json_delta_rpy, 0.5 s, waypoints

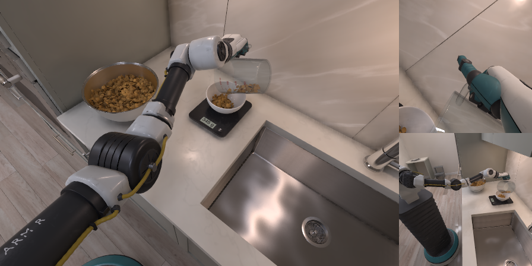R 674 -632 1124, 25 -44 -87, 82 -38 42, 0, tips 66 95 79, 22 46 60, 5 46 58, -12 44 54, -29 46 54. Camera 91 -436 1550, 58 -10 -81, -11 -99 4

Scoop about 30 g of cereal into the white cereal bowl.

{"arm": {"position": {"x": 10.1, "y": 11.5, "z": -4.9}, "rotation": {"roll": -6.2, "pitch": 5.5, "yaw": -0.3}, "thumb": {"thumb_x": -1.7, "thumb_y": 0.5, "thumb_z": 0.6}, "index": {"index_x": 0.2, "index_y": 1.2, "index_z": -2.7}, "middle": {"middle_x": 0.0, "middle_y": 1.3, "middle_z": -2.7}, "ring": {"ring_x": -0.1, "ring_y": 1.4, "ring_z": -2.3}, "little": {"little_x": 0.0, "little_y": 0.2, "little_z": -0.7}}}
